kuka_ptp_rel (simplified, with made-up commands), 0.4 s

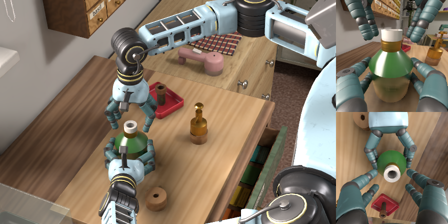R joints 89 27 -94 77 -91 84 -148, 554 -117 144, 3 2 -100, 95 31 4, 59, tips 18 -37 131, 19 38 131, -19 38 131, -19 -38 131. L joints 64 22 -105 71 -140 -25 -62, 546 -94 72, 34 -93 -16, -94 -34 0, 76, tips 19 44 131, 19 -48 131, -19 -47 131, -19 45 131. Torso joints 764. Camera 22 765 1073, 33 -67 -66, -91 -42 -2

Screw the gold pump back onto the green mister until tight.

R: PTP_REL {A1 3.15, A2 5.03, A3 1.72, A4 6.63, A5 1.85, A6 3.60, A7 1.53}
R: GRIP(59.0)
R: SET_middle({middle_x 0.0, middle_y -1.2, middle_z -0.1})
L: PTP_REL {A1 -0.01, A2 0.00, A3 0.04, A4 0.07, A5 0.01, A6 0.09, A7 -0.06}
L: GRIP(61.0)
